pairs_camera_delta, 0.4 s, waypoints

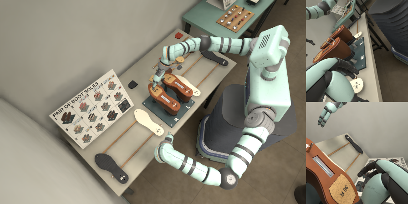R 30 -98 1114, 0 46 89, -66 66 -35, 45, tips 13 0 101, 12 78 101, 6 37 62. L 85 227 1040, 0 47 88, -22 86 -46, 63, tips 13 -1 105, 18 -77 105, 3 -77 105. Base. Camera 1158, -1 -47 -88

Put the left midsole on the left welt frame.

R: position x=+27 y=-33 z=-28 rotation rx=-0.5 ry=-2.4 rz=-5.4 grip=-1 thumb thumb_x=+0 thumb_y=+0 thumb_z=+0 index index_x=+0 index_y=+0 index_z=+0 middle middle_x=+0 middle_y=+0 middle_z=-1 | L: position x=+0 y=+0 z=+0 grip=+1 thumb thumb_x=+0 thumb_y=+1 thumb_z=+0 index index_x=+0 index_y=+0 index_z=+0 middle middle_x=+0 middle_y=+0 middle_z=+0 | base forward=+0 left=+0 turn_left=+0.0
